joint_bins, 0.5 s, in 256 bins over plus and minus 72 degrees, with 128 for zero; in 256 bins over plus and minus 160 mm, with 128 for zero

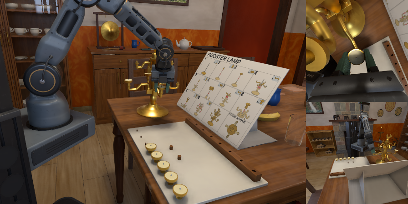R joints 43 22 106 26 48 -88, 438 -266 935, 30 16 -94, 47 -88 0, 38. Torso joints 454. Base. Camera -406 -669 1211, 83 44 -35, 48 -88 4

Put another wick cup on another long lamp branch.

128 128 128 128 128 128 141 128 128 128 128
